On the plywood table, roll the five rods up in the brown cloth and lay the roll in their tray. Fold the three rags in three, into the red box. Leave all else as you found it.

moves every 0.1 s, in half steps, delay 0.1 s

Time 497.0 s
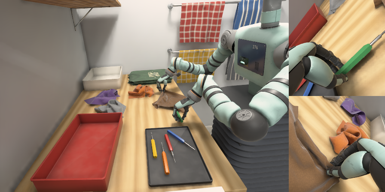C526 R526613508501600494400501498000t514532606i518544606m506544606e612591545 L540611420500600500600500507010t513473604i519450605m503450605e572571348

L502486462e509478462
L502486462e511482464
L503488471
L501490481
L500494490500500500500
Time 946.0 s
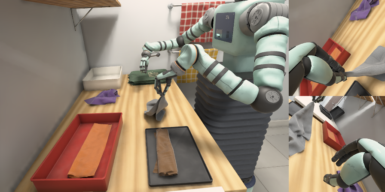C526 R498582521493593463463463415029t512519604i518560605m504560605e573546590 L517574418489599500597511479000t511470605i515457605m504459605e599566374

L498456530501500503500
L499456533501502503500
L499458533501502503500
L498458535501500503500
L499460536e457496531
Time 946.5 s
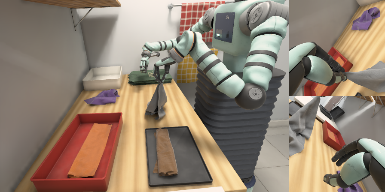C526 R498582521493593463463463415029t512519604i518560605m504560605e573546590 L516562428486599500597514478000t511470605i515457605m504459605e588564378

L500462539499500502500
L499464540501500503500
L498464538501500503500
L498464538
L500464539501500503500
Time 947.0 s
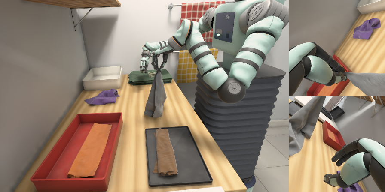C526 R498582522493593463463463415029t512519604i518560605m504560605e573546590 L515553439484599499596515479000t511470605i515457605m504459605e576562387

L499464540
R503496499 L499464540
L500464539499500502500
L500466542
L500468542
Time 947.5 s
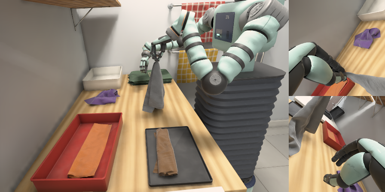C526 R498582522493593463463463415029t512519604i518560605m504560605e573546590 L514544450483598499596517479000t511470605i515457605m504459605e565558397

L500470542e463472528
L502470543e461460514
L502476533e468462504
L504482519e478472500
L504490508e490486500
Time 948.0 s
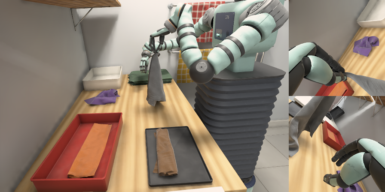C526 R498582522493593463463463415029t512519604i518560605m504560605e573546590 L514537461483598499596517479000t511470605i515457605m504459605e555549403

Le498498499
hold
hold
hold
L503496499
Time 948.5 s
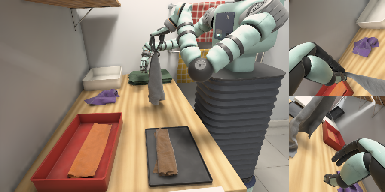C526 R498582522493593463463463415029t512519604i518560605m504560605e573546590 L514536462483598499596517479000t511470605i515457605m504459605e553547403

hold
hold
hold
hold
hold
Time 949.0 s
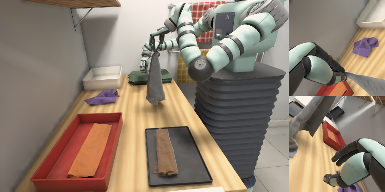C526 R498582522493593463463463415029t512519604i518560605m504560605e573546590 L514536462483598499596517479000t511470605i515457605m504459605e553547403

hold
hold
hold
hold
hold
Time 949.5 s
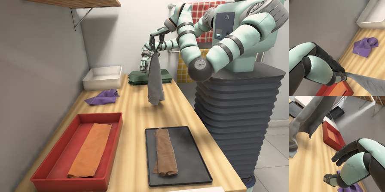C526 R498582522493593463463463415029t512519604i518560605m504560605e573546590 L514536462483598499596517479000t511470605i515457605m504459605e553547403

hold
hold
hold
hold
hold
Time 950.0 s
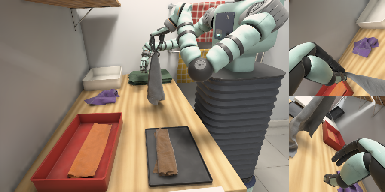C526 R498582522493593463463463415029t512519604i518560605m504560605e573546590 L514536462483598499596517479000t511470605i515457605m504459605e553547403

hold
hold
R499498487500502493500
R494500477500506486500
R491502467499508480500
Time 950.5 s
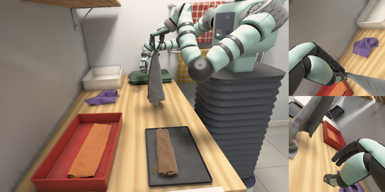C526 R498582520497593463461464415029t512519604i518560605m504560605e572545590 L514536462483598499596517479000t511470605i515457605m504459605e553547403

R490504459500510476500
R489504456501512474500
R489504456499512473500
R491504457499510473500
R491504457498510474500
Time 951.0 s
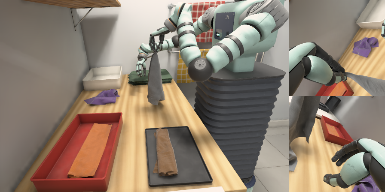C526 R495584509516591462445476420029t512519604i518560605m504560605e562544583 L514536462483598499596517479000t511470605i515457605m504459605e553547403

R490504459498512474500
R491506457501512474500
R491506457501510474500
R491506457499510473500
R495508455498512474500
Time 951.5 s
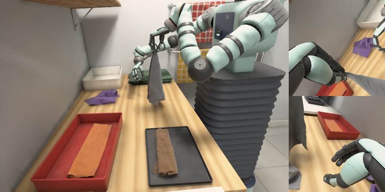C526 R492586497535584458433492426029t512519604i518560605m504560605e553543573 L514536462483598499596517479000t511470605i515457605m504459605e553547403

R499510453498514479500
R507514444496514485500
R517520436491516492500
R521522434492518494500
R522520437492516494500
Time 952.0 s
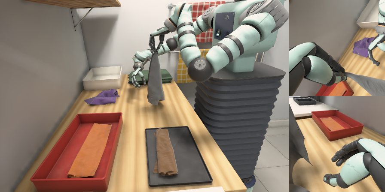C526 R494591481542575449423500436029t512519604i518560605m504560605e550546563 L514536462483598499596517479000t511470605i515457605m504459605e553547403

R520516450493514495500
R514512466495510497500
R508504481
hold
hold
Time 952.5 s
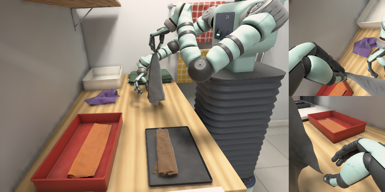C526 R497595471540571442418500443029t512519604i518560605m504560605e552550559 L514536462483598499596517479000t511470605i515457605m504459605e553547403

hold
hold
R507500497499502502500
R512504494499504502500
R515508489500508500500
R517510485500508500500e502500501
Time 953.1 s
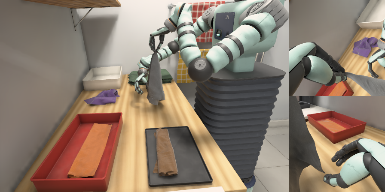C526 R498596470539571441417500445029t512519604i518560605m504560605e552551559 L514536462483598499596517479000t511470605i515457605m504459605e553547403

R515508481500508500500
R512508476500508500500
R510506475500508500500
R509504477500506500500
R508502481500504500500
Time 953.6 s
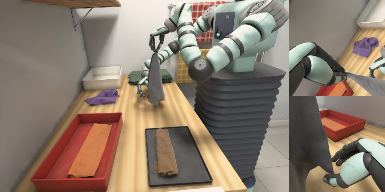C526 R501599465534571438412500452029t512519604i518560605m504560605e553552558 L514536462483598499596517479000t511470605i515457605m504459605e553547403

R506500487500504500500
R505498493
hold
hold
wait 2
Rt500505500i500495500m500495500
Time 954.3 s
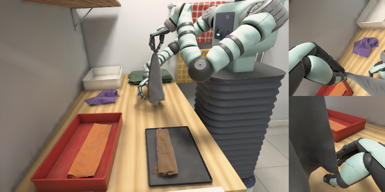C526 R502600462533570437411500454029t512519604i518560605m504560605e552552557 L514536462483598499596517479000t511470605i515457605m504459605e553547403

hold
Rt500505500i500495500m500495500
Rt500504500i500495500m500495500
Rt500504500i500495500m500495500
Rt500504500i500495500m500495500
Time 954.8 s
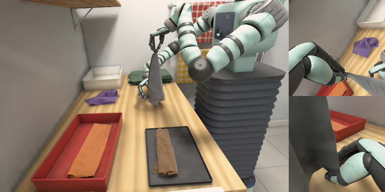C526 R502600462533570437411500454017t513524604i518554605m504554605e552552557 L514536462483598499596517479000t511470605i515457605m504459605e553547403

Rt500504500i500494500m500495500
Rt500504500i500494500m500495500
Rt500504500i500494500m500495500
Rt500504500i500494500m500495500
Rt500505500i500494499m500495500
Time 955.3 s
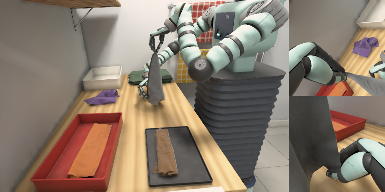C526 R502600462533570437411500454003t513530604i518546606m504546605e552552557 L514536462483598499596517479000t511470605i515457605m504459605e553547403

Rt500505500i500494498m500495500
Rt500506500m500495500
Rt500507499
Rt501509497i499494498m500497498
Rt502516494i498490496m500494496
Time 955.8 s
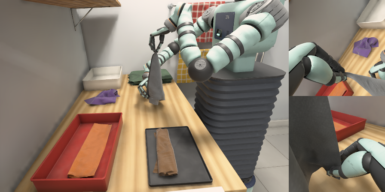C526 R502600462533570437411500454000t512532606i518542605m504541607e552552557 L514536462483598499596517479000t511470605i515457605m504459605e553547403

Rt502521492i498486494m500493496
Ri498487494
Rt503520492
Rm502493496
Rt503521492
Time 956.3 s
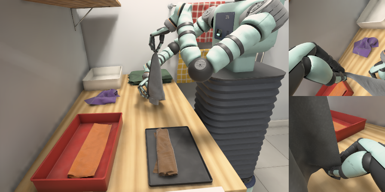C526 R502600462533570437411500454000t511533605i518540605m502540606e552552557 L514536462483598499596517479000t511470605i515457605m504459605e553547403

Ri498488495
hold
hold
hold
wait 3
Re508512496
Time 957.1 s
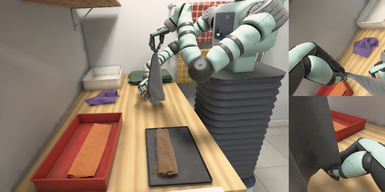C526 R502600462533570437411500454000t512533605i518540605m505540606e552552557 L514536462483598499596517479000t511470605i515457605m504459605e553547403

Re525534485
Re539548476
Re544552465
Re546550459
Re543544452
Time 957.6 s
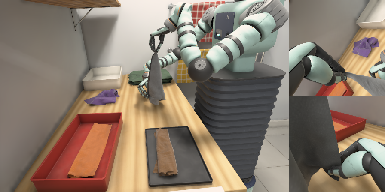C526 R502599462533570437411500454000t512533605i518540605m505540606e560561552 L514536462483598499596517479000t511470605i515457605m504459605e553547403

Re540536450
R499492509503502502500e524518473 L502496497e500496493
R495486521507502505500e506502502 Le499490484
R492480533510500507500 L503496495500502500500e498488482
R488474543513500506500 L502498494e499490480
